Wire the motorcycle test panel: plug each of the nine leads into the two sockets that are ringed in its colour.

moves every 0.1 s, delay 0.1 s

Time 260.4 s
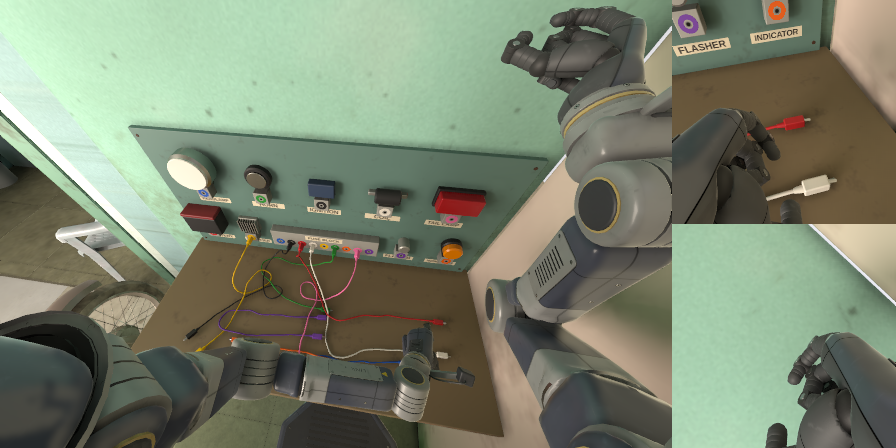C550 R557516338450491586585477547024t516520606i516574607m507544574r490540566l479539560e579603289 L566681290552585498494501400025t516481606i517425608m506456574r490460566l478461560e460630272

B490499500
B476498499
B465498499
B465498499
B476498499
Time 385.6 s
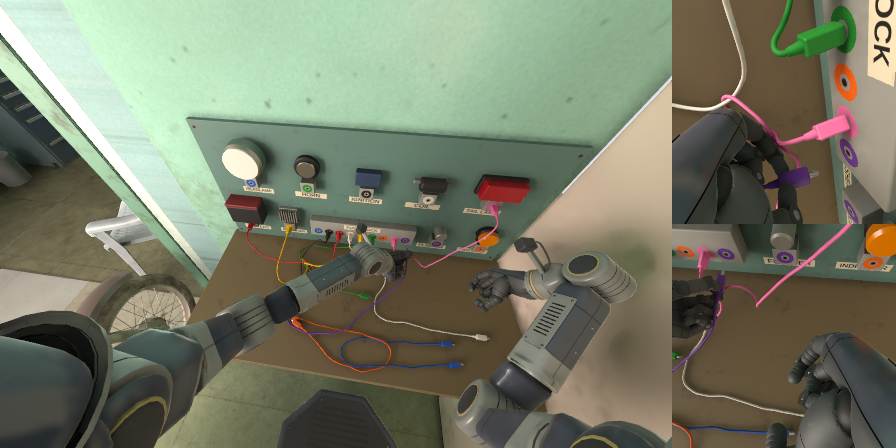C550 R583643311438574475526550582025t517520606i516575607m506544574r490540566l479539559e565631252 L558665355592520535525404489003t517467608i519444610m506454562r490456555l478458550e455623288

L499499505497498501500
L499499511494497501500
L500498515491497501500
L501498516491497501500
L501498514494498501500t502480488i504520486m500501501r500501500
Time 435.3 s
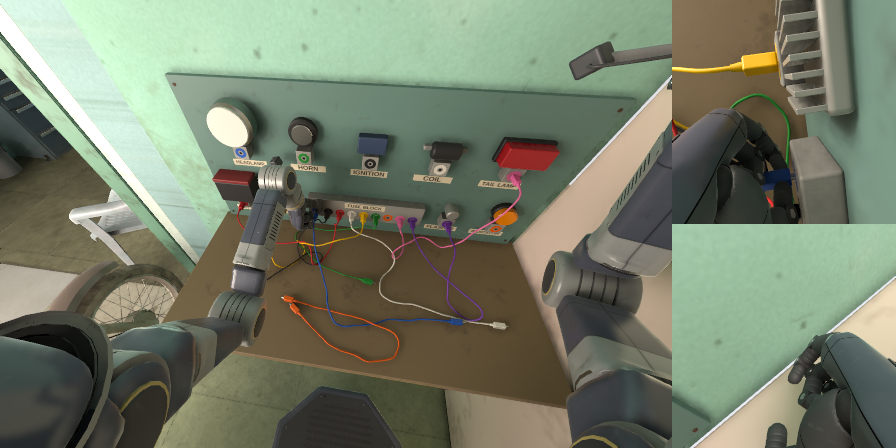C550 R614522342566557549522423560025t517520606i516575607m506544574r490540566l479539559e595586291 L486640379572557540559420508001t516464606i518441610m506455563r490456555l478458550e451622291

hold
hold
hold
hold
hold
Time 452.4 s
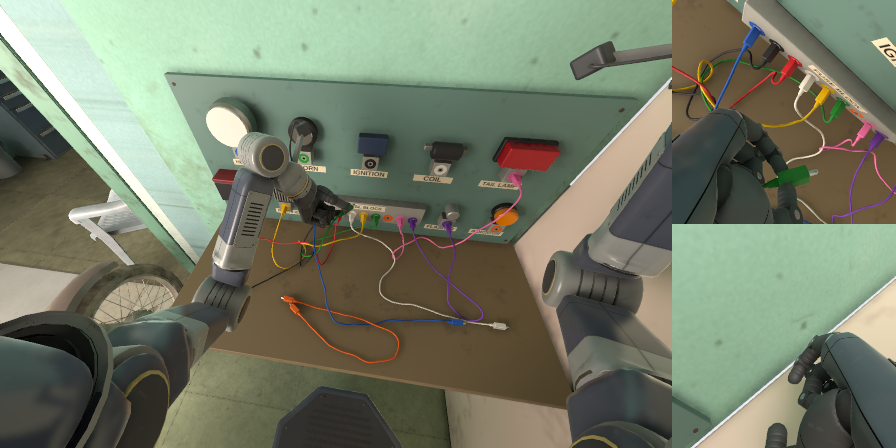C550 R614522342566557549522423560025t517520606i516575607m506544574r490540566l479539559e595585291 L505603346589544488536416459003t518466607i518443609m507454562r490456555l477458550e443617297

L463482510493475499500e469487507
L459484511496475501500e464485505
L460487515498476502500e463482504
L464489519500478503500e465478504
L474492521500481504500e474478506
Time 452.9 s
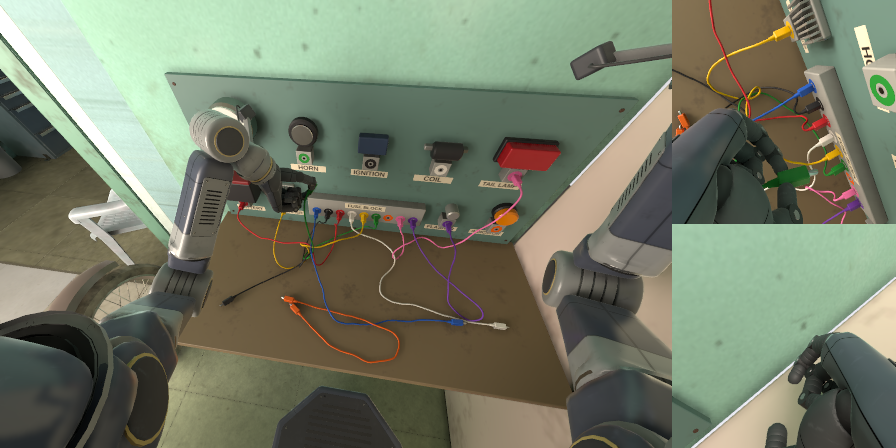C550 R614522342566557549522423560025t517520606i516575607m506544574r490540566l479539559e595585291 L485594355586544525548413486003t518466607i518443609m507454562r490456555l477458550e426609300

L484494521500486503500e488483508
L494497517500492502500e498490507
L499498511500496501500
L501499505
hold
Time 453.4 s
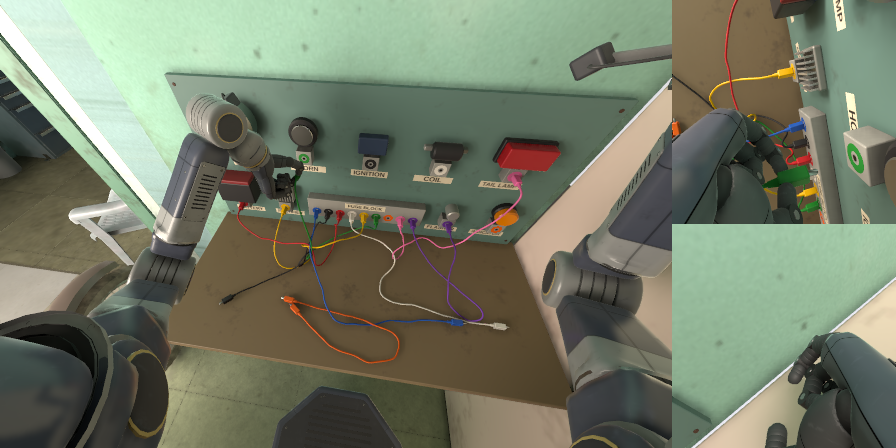C550 R614522342566557549522423560025t517520606i516575607m506544574r490540566l479539559e595585290 L479593365578547541553415496003t518466607i518443609m507454562r490456555l477458550e419601303

hold
hold
L500499504
L501499511499500500500
L501499516498500500500
L502499517
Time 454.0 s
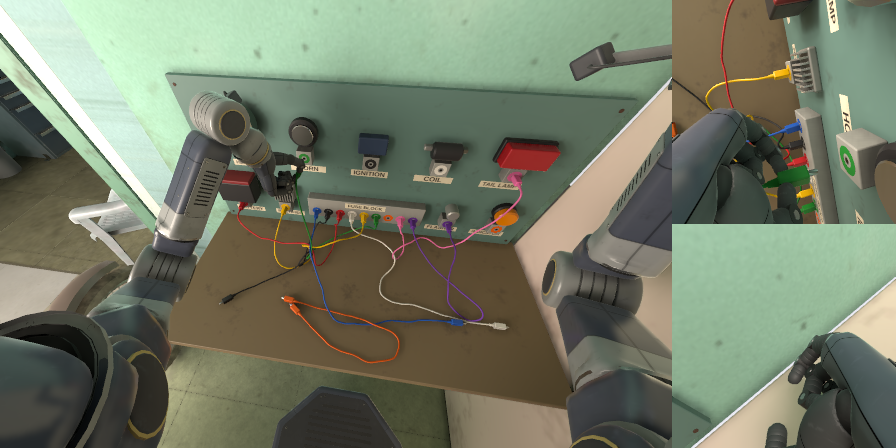C550 R614522342566557549522423560025t517520606i516575607m506544574r490540566l479539559e595586291 L479593368578548541553415497003t518466607i518443609m507454562r490456555l477458550e420600304

L502499514499499500500
L501499510499499500500
L500498506498499500500
L500499503498498500500
L500499502t502483490i505520486m500501501l501500500
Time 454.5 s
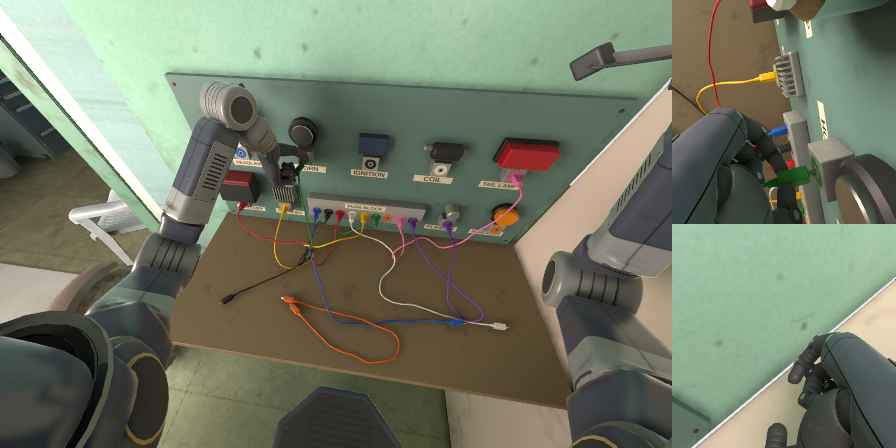C550 R614522342566557549522423560025t517520606i516575607m506544574r490540566l479539559e595586291 L480593375578549539553415500003t517466607i518443609m507454562r490456555l477458550e422596308

Lt502480488i505522483
Lt503478485i506524480
L500499501500500500500t504475482i507526477
Lt504473480i507528474
Lt505472479i508529473
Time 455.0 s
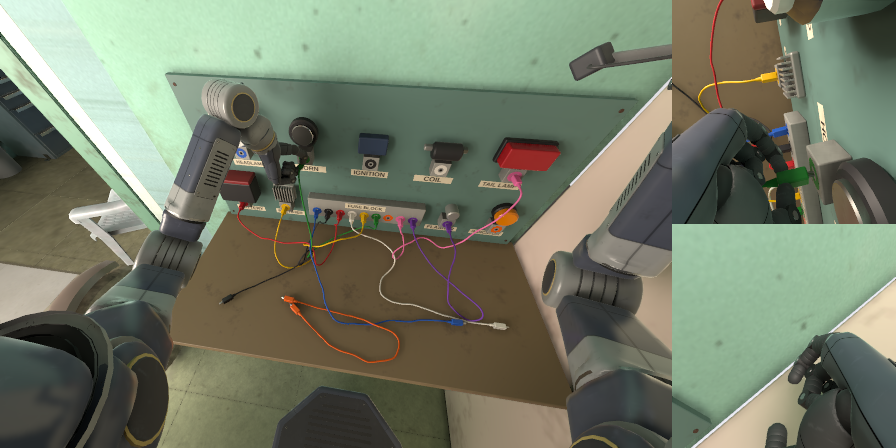C550 R614522342566557549522423560025t517520606i516575607m506544574r490540566l479539559e595586291 L480593375577550540553416502002t517466607i518443609m507455563r490456555l478458550e423596309

hold
hold
hold
L500499501498499500500
L501498504496497500500
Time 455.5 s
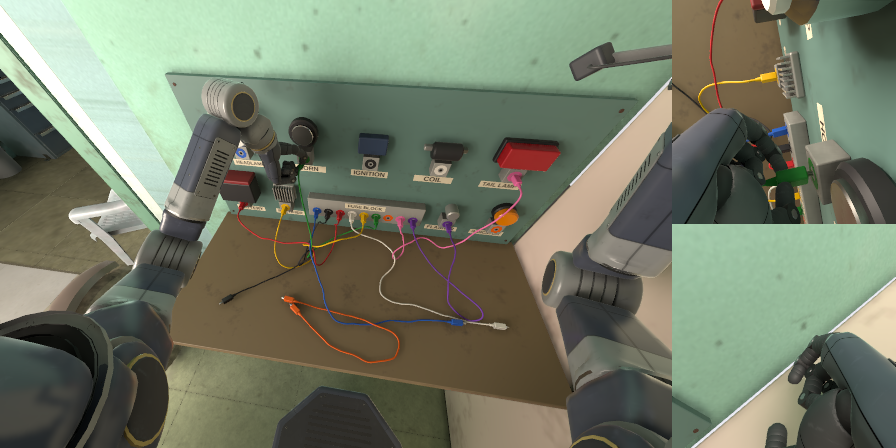C550 R614522342566557549522423560025t517520606i516575607m506544574r490540566l479539559e595586291 L480592375577550540553415502001t516465606i518442610m507455563r490456555l478458550e423596309

L501498508496497501500
L501499510496498501500t506474481i508531471
L501499511498498500500
L501500509
L500500506
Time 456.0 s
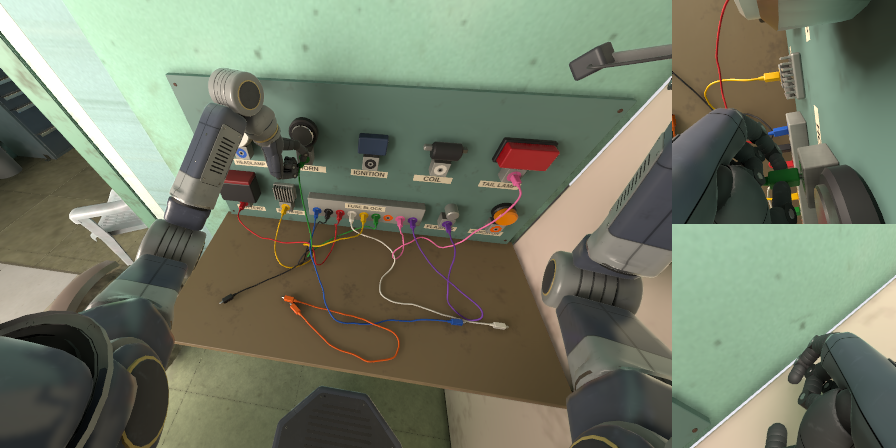C550 R614522342566557549522423560025t517520606i516575607m506544574r490540566l479539559e595586291 L480592379575553539554416510001t514464605i518441610m507455563r490456555l478458550e425592312

hold
L499499500
L499499498
hold
hold
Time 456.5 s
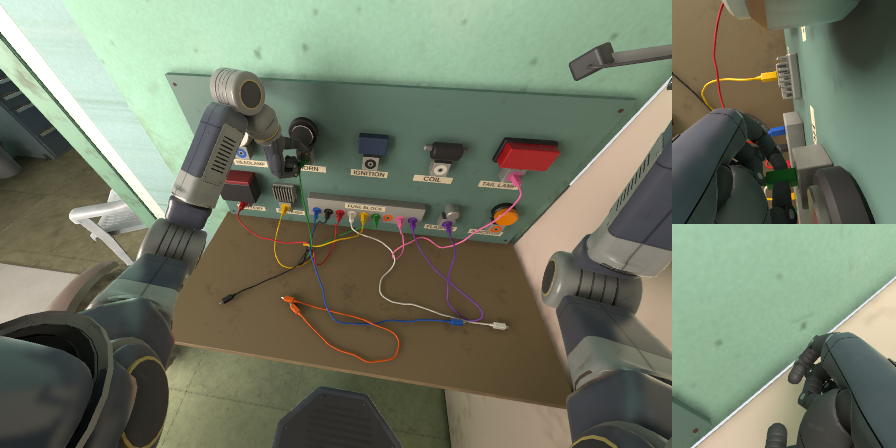C550 R614522342566557549522423560025t517520606i516575607m506544574r490540566l479539559e595586291 L480592379575553540554416510001t514464605i518441610m507455563r490456555l478458550e425592312

Lt508475483
Lt508476484i508530472
R498499498 Lt506483490i505524482
R494502498501500501500 Lt502494497i502509495
R488506498502500502500 L499499498t500501500i500499500
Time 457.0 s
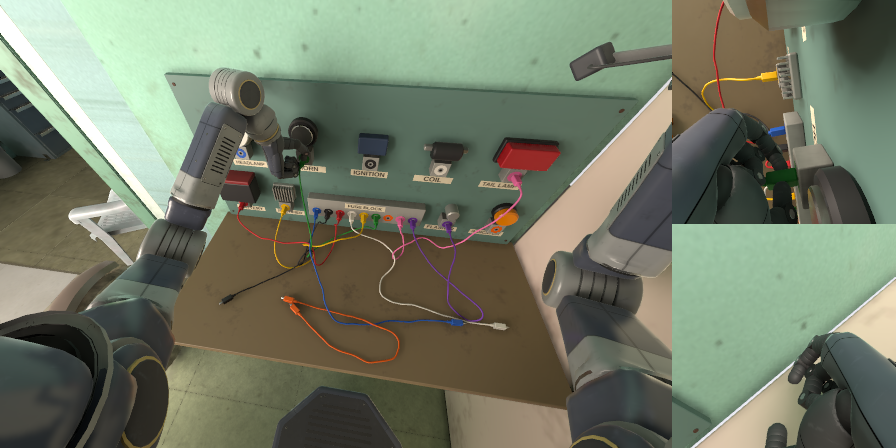C550 R613522342566557549522423560025t517520606i516575607m506544574r490540566l479539559e595585291 L480592379575553540554416510001t515464605i518441610m507455563r490456555l478458550e425592312

R478512497504499505500 L498499497t500502500i500497500e496498500
R469516497506499507500 L496499494t499503500i499496500
R461521496507498509500 L493499489t499504500i499496499
R456524495508498510500 L490497484t500511501i498489499m500501505r500502504l500502504
R454526495508498510500 L486494479501502501500t501514502i498487498m500501506r500501503l500501503e482499492
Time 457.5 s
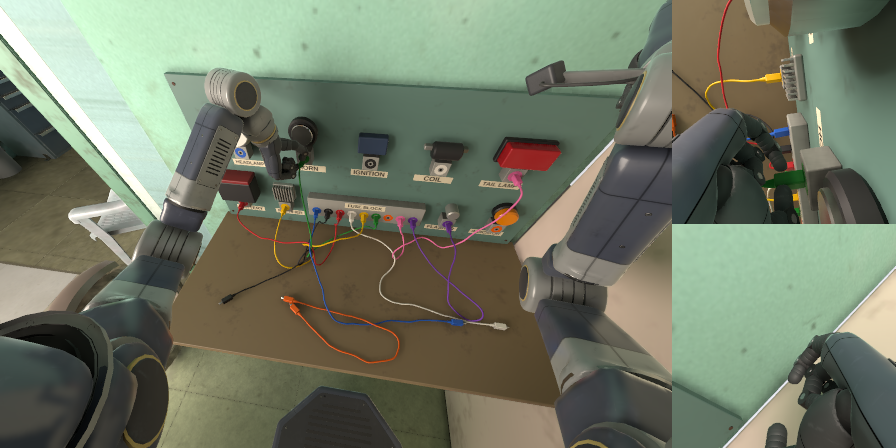C550 R600529341558559556529421554025t517520606i516575607m506544574r490540566l479539559e587592292 L479592377575553540554416510006t514468606i518438610m507455563r490456555l478458550e423592310

R454527495508498510500 L482492475502505503500t502511502m500500506r500501505l501502506e470491489
R455528495508499511500 L475489475504508506500t501505500m500500506r500501503l501501503e463485486
R456528495508499511500 L469487478506512508500t501501499i500499500m499500505r500503504l500500502e460480483
R457530496508498511500 L463488485508517511500m499501504r500502504l500500502e456473479
R459532496508498511500 L458491492510521513500r500501505e454467473
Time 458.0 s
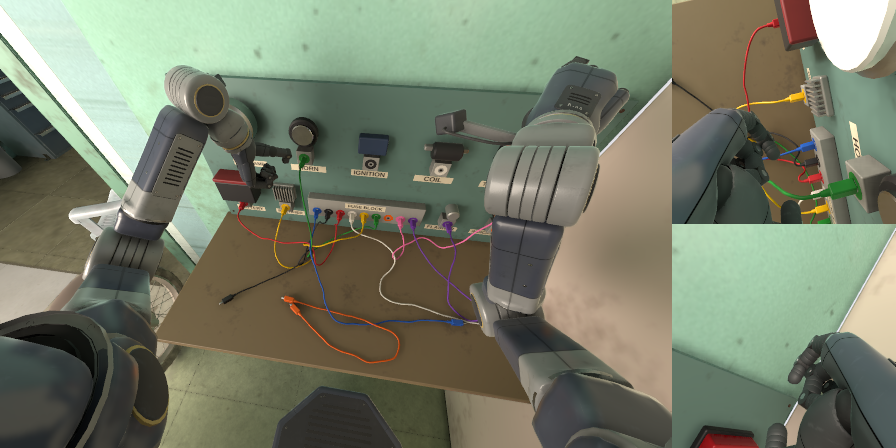C550 R575545340545559567543420542025t517520606i516575607m506544574r490540566l479539559e572606289 L467588365575556535561421498025t516481607i516425608m507456572r490459561l478460556e407588303

R460533496507498511500 L455495498510522514500m500500501r500500502e459470469
R461533495505497511500 L455497502510522514500r500500502l501500502e470480471
R462535495502497510500 L459499504510520512500e481492477
R464537496499497510500 L466500505509516510500e488498483
R466538496496496510500 L476500504506512508500
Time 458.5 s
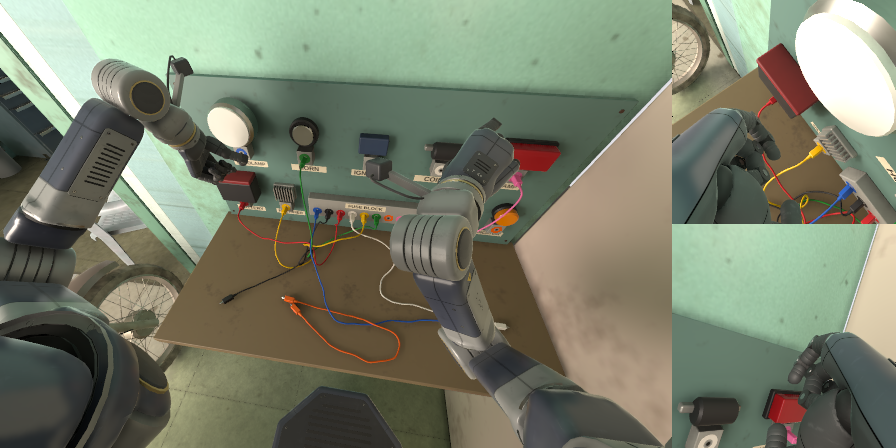C550 R552563338530559575556426536025t517520606i516575607m506544574r490540566l479539559e562619278 L444586364570569518569441459025t516481606i517425608m506456574r490460566l479461559e389575289

R468538495494495510500 L485500503504508506500
R469539494493495510500
R469539494493494510500
R469540493492494510500e496508484 L501499498
R470540491492495510500e497507484
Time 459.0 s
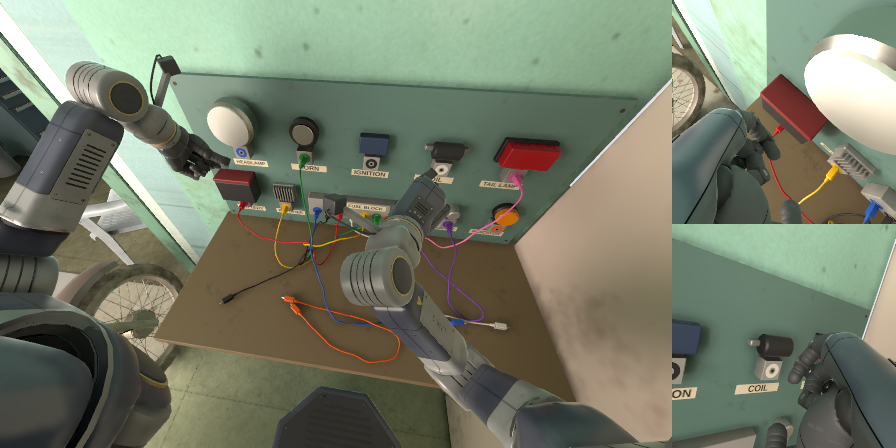C550 R533584336512570571565441548025t517520606i516575607m506544574r490540566l479539559e555626268 L436586365566574514568450447025t516481606i517425608m506456574r490460566l479460559e387575285

R470540490493495509500e496508483
R469540489493495509500e497508482
R469539487493495509500
R469537485493495509500
R469537483493496509500
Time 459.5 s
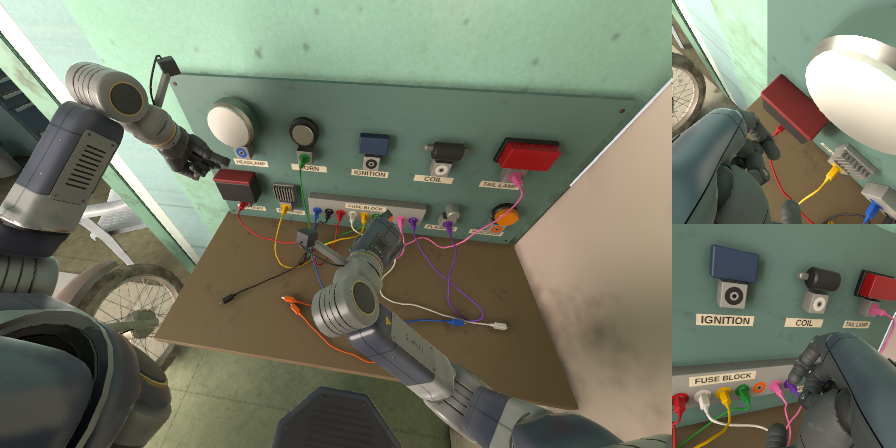C550 R515607330492579560569460561025t517520606i516575607m506544574r490540566l479539559e554630259 L436586365566574514568450447025t516481606i517425608m506456574r490460566l479460559e387575285

R469536481494497508500
R468535480494498507500
R468535479494498506500
R469536479495499506500
R470536479495499506500
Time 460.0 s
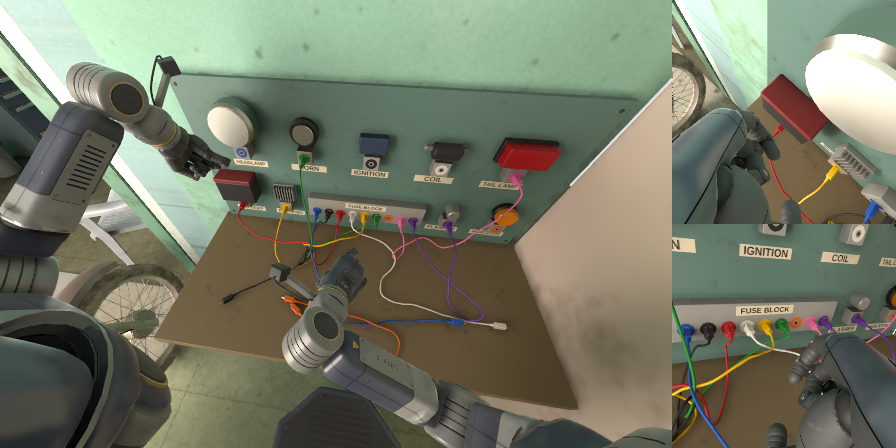C550 R497627320478584550570477568025t517520606i516575607m506544574r490540566l479539559e552632253 L436586365566574514568450447025t516481606i517425608m506456574r490460566l479460559e387575285

R471538480494499506500
R473539482494499506500
R478537486495499505500
R483533489495499504500
R489524492496499503500
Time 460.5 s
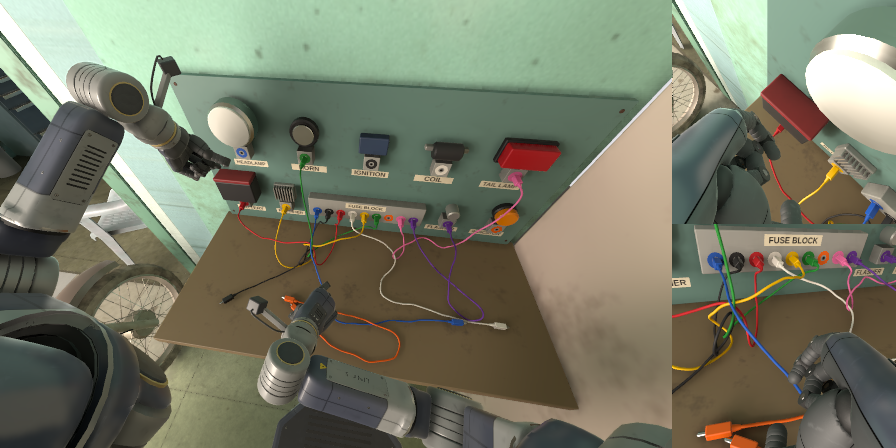C550 R481648310469585542571491570025t517520606i516575607m506544574r490540566l479539559e550632251 L436586365566574514568450447025t516481606i517425608m506456574r490460566l479460559e387575285

R494515495498499503500
R498507497
hold
hold
hold
L502499499
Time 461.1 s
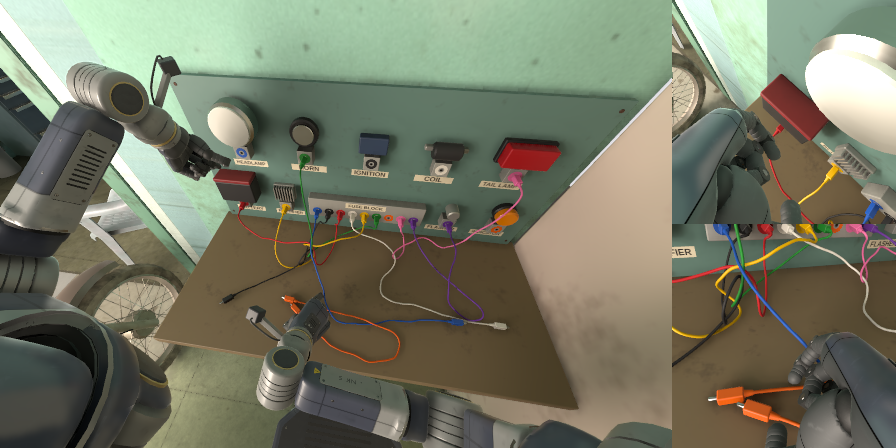C550 R477656308465586538570497571025t517520606i516575607m506544574r490540566l479539559e550632250 L436586365566574514568450447025t516481606i517425608m506456574r490460566l479460559e387575285

R501498500 L503499499
hold
hold
hold
R501502498500501499500t501507500i501492500
R502504497499503499500t500503500i500497500
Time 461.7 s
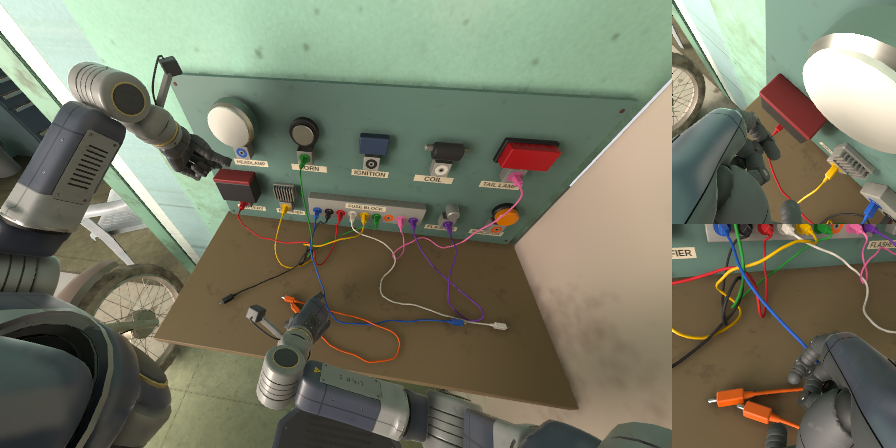C550 R477656308465586538570497571025t517520606i516575607m506544574r490540566l479539559e550632250 L436586365566574514568450447025t516481606i517425608m506456574r490460566l479460559e387575286

R502507496498504499500t501512497i502488496m500500498r500501498l500500498
R503509495498504498500t500503500i500495500m501500500r500501500l500500501
R503510495498504498500t500501501i500496501m500500501l500500501
R502510496498503499500t500498501r500500501l500500501
R502510497499502499500t500501501
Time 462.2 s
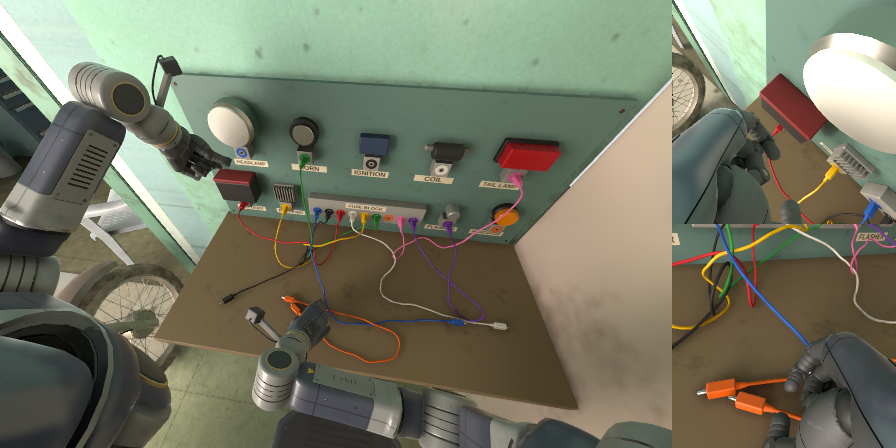C550 R478660306470588538574497567012t517528606i518565607m506544574r490541566l479539560e548632251 L436586365566574514568450447025t516481606i517425608m506456574r490460566l479460559e387575286

R501508499t500506498i501492497m500500499r500500499l500500499
R499506501t501516493i503483491m500500497r500500497l500500497
R498503502501499501500t501500500i500501500m501500500r500499500l501500500
R496501504501497502500t500496502m500500501l500500501
R495500505501496502500r500500502
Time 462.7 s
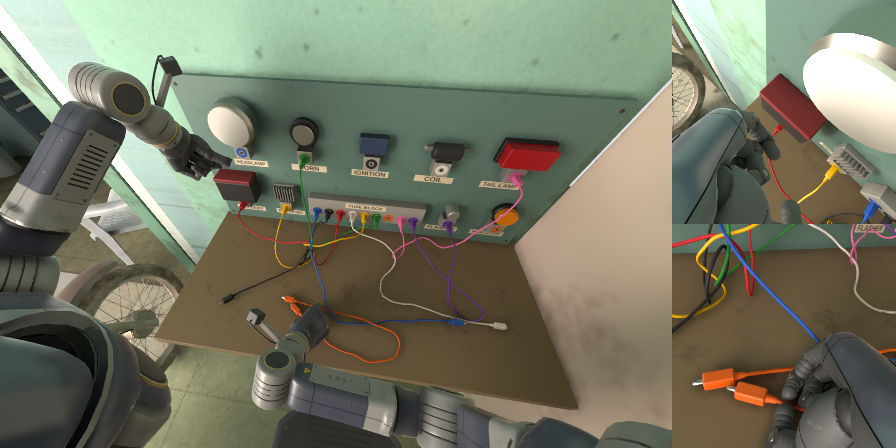C550 R478664307471588538575497566000t518537603i519554603m506543572r490540564l479539558e547632252 L436586365566574514568450447025t516481606i517425608m506456574r490460566l479460559e387575286

R495500506502496501500i499504502l500500501
R495500506502496501500t500498501
R496500505502497502500t500498501
R497500504501498501500
R499501502501498500500
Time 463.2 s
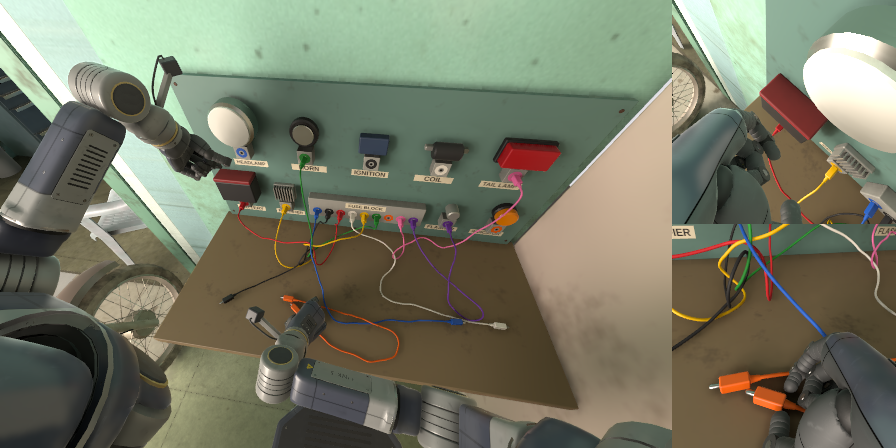C550 R475664310466586538571497571010t518529606i517565608m506543574r490540566l479539560e548632252 L436586366566574514568450447025t516481606i517425608m506456574r490460566l479460559e387575286

hold
hold
Rt499503501i500496500
Rt500504501i501495500
Ri501495500
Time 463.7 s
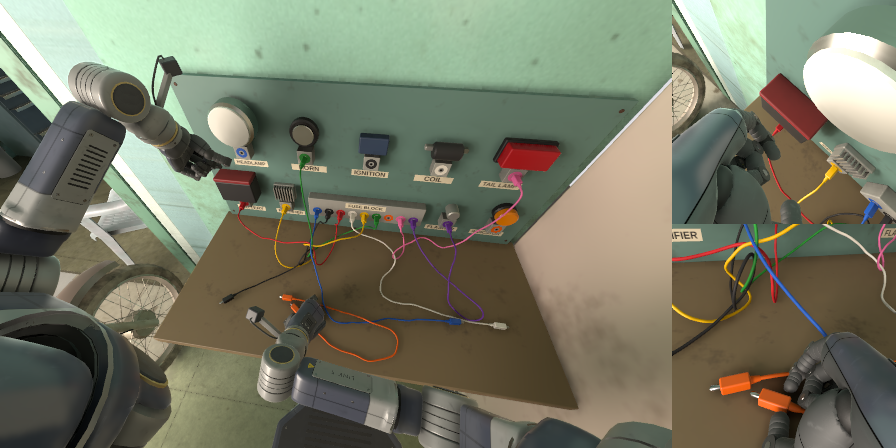C550 R474664311465586538569496572010t518529606i517565608m506543574r490540566l479539560e548632252 L436586366566574514568450447025t516481606i517425608m506456574r490460566l479460559e387575286

R501501499t500503500i501495500
Rt499502500i500495500
Rt499502500i500495500
Rt500503498i501494497
Rt501516491i504484489m500500498r500500497l500500498
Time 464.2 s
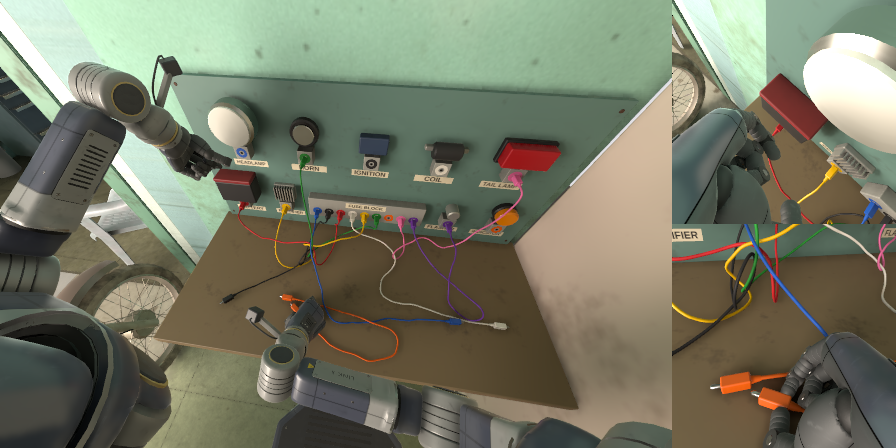C550 R474664311465586538569496572003t518533607i518558609m506543574r490540566l479539560e548632252 L436586366566574514568450447025t516481606i517425608m506456574r490460566l479460559e387575286

Rt503526482i506476480m500500497
R501500499t503530479i507473477m500500497l501500497
Rm500500497r500500497l501501497
Rm500500497
Rt503529478i507472476m500500497r500500497l500500498
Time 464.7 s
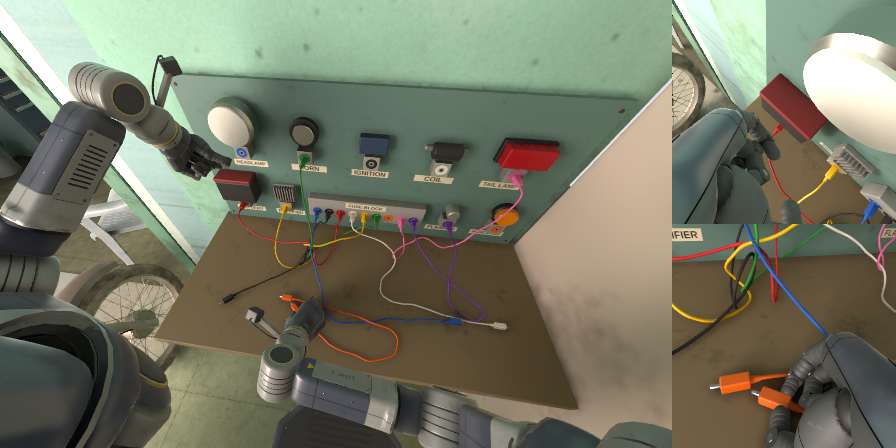C550 R474664311465586538569496572001t519534606i518558608m506544571r490540563l479539557e548632252 L436586366566574514568450447025t516481606i517425608m506456574r490460566l479460559e387575286

Rm500500497r500500497l500500498
hold
Rm500500497r500501497l500501498
R501498499
R501496500500501501500m500500497r499501498l500501498
R502489500499501502500t503527479i507473477m500501498r499501498
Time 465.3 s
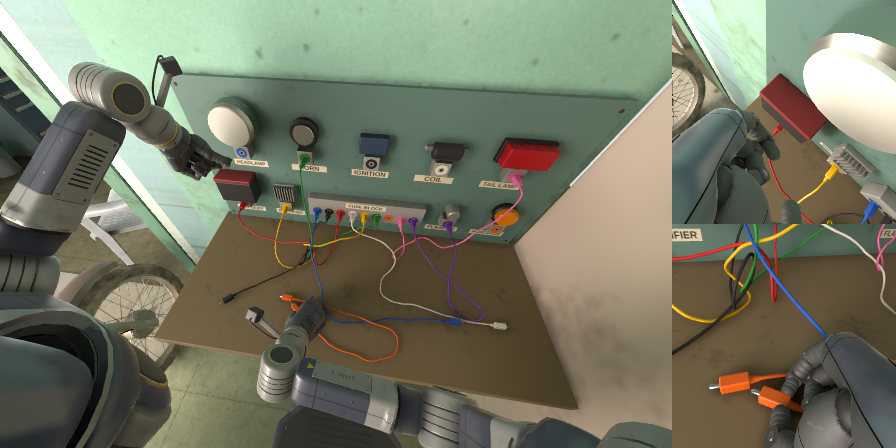C550 R474664311465586538569496572001t519535607i518558609m506544565r491541558l479541553e548632252 L436586366566574514568450447025t516481606i517425608m506456574r490460566l479460559e387575286

R505481501498501503500t502523483i506475481m500501498l500501498
R511473503496504506500t501520487i505479485m500501497r500501498l500501498e504500503
R518467506493506510500t500516490i504482488r500501498
R525463510489508514500t500514492i503484490m500501499l500501499
R531462513487511518500r500502500
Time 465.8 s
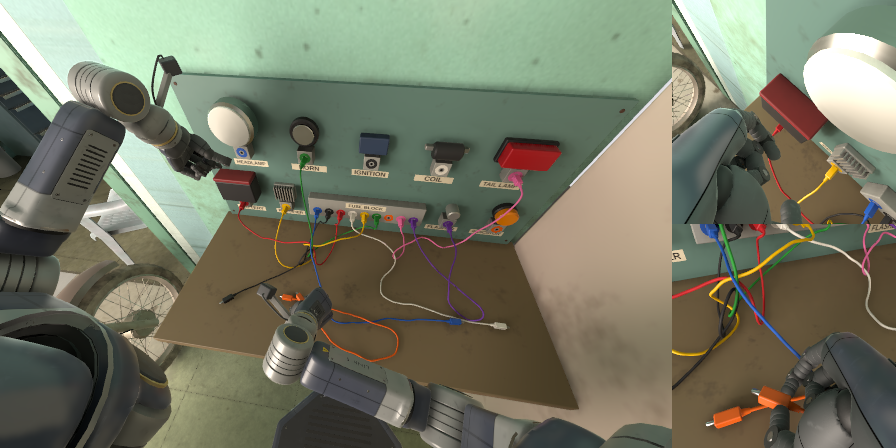C550 R480651313457584533574511566002t519534607i518557609m506545561r490542555l478542550e550632252 L436586365566574514568450447025t516481606i517425608m506456574r490460566l479460559e387575286

R535464515486512520500
R537467516486512520500
R539472518486512521500
R541478520487512522500
R543485521489512522500m500500501r500499501l500499501
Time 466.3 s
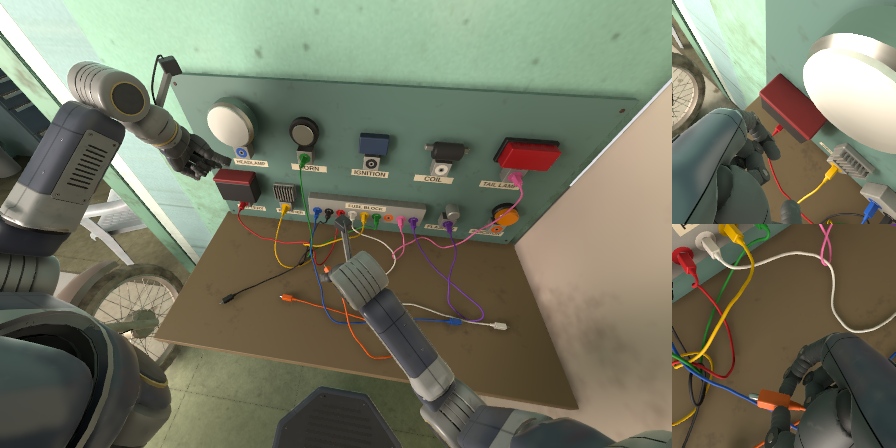C550 R498633322434571524573555540002t518534606i520557609m506546561r490544555l478543550e552632253 L436586365566574514568450447025t516481606i517425608m506456574r490460566l479460559e387575285

R544491522490513522500
R544498524492514523500t502517489i503482487
R543504526494514523500t502520487i503480484
R540509526496515522500t503523485i505477482l501500500
R537513527498517521500t503526482i506475480
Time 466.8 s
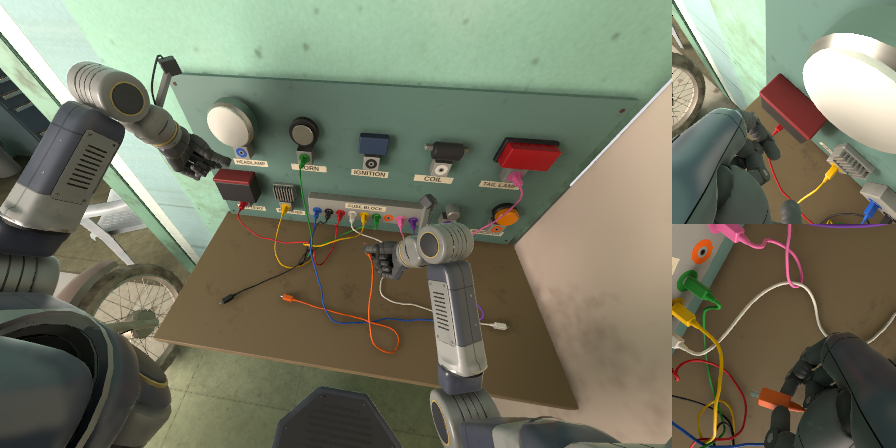C550 R521630336416542535549586513002t519534606i519557609m506546562r490543556l478542551e555632253 L436586365566574514568450447025t516481606i517425608m506456574r490460566l479460559e387575285

R531516528499519519500t504528480i507473477
R525516529500518517500t503529477i507473475
R517514527501515514500
R511512524501511510500
R506508518501507505500
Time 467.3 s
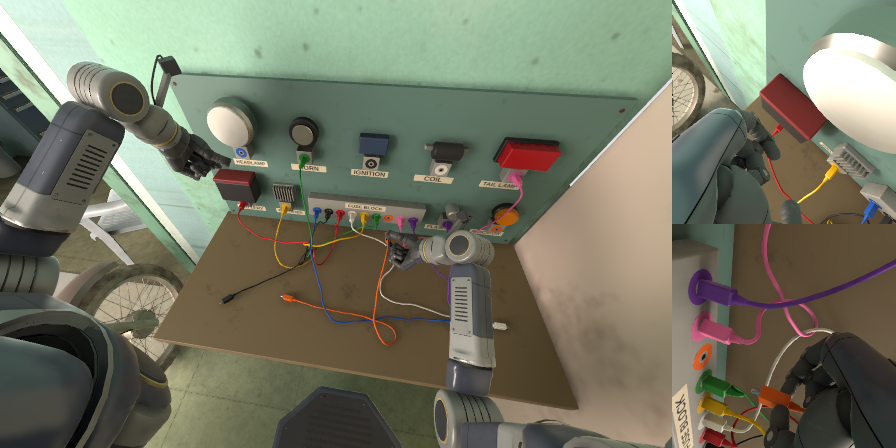C550 R534637353421516559521598502002t519535607i518558609m506546562r490543556l478542551e556632250 L436586365566574514568450447025t516481606i517425608m506456574r490460566l479460559e387575285

R503504511
R501501504500501500500t503527479i507473476
Rt502523483i506475480m500500499r499501499l500501499
Rt501519487i505478484m500501498r499501498
Rt500515490i504482488
Rt500514492i503484490
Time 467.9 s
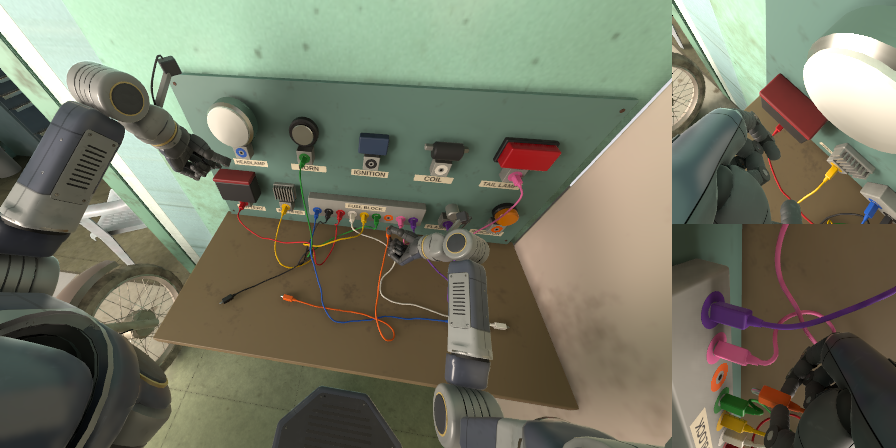C550 R535639358423513563518598501002t519535607i518558609m506546561r490544555l478543550e556632252 L436586365566574514568450447025t516481606i517425608m506456574r490460566l479460559e387575285

R501500499m500499501
hold
R501500498m500499502r500500501l500499501
R501500498
R501500499
